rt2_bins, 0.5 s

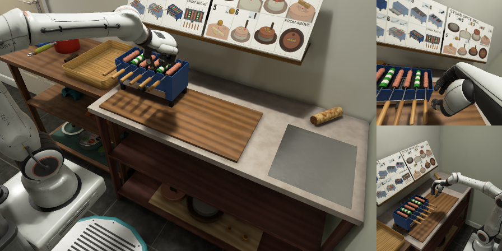R 589 -95 1144, 22 25 -94, 89 -44 9, 24, tips 21 43 177, 33 89 178, 9 89 178, -14 57 94, -30 56 84. Base. Camera -221 -645 1678, 67 33 -66, 47 -88 3

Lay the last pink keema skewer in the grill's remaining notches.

1 128 128 128 128 128 128 210 128 128 128 128 128 128 128 128 128 128 128 128 128 128 128 128 128 128
